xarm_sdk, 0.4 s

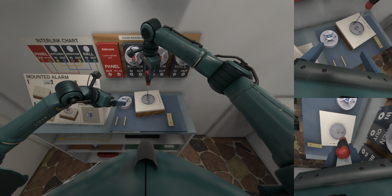R 569 -15 1067, 16 2 -99, 87 46 15, 32. L 463 155 994, 56 -42 -71, -59 -81 2, 105. Base. Head -1 45. Camera 111 -1 1351, 71 -1 -71, -1 -100 0
right.set_servo_cartesian([569.3, -14.8, 1067.4, 171.1, 3.2, 117.3])
right.set_gripper_position(251)
left.set_servo_cartesian([463.2, 155.4, 994.1, 178.7, -44.9, -35.1])
left.set_gripper_position(811)
base.move(0.0, 0.0, 0.0)
head.move(-0.5, 45.0)

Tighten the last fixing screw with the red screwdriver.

right.set_servo_cartesian([570.2, -14.8, 1067.7, 177.8, 9.0, 172.2])
right.set_gripper_position(0)
left.set_servo_cartesian([463.1, 155.3, 993.8, 178.7, -44.8, -35.1])
base.move(-0.1, -0.1, 0.0)
